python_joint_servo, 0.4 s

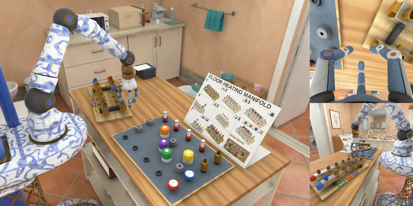R joints -32 30 -31 110 22 46 -80, 488 60 113, -1 1 -100, 36 93 1, 47, tips 0 -32 146, 28 16 146, -27 16 147. Torso joints 593. Base. Camera -25 -960 801, 47 71 -52, 84 -55 1
arm.servo_j([-0.563, 0.531, -0.540, 1.917, 0.392, 0.803, -1.401])
arm.gripper.move(0.047)
arm.move_thumb(0.000, -0.032, 0.146)
arm.move_index(0.028, 0.016, 0.146)
arm.move_middle(-0.027, 0.016, 0.147)
torso.move(0.593)
base.move(0.000, 0.000, 0.000)

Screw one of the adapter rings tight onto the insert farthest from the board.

arm.servo_j([-0.367, 0.687, -0.574, 1.762, 0.506, 0.843, -1.431])
arm.move_middle(-0.027, 0.015, 0.147)
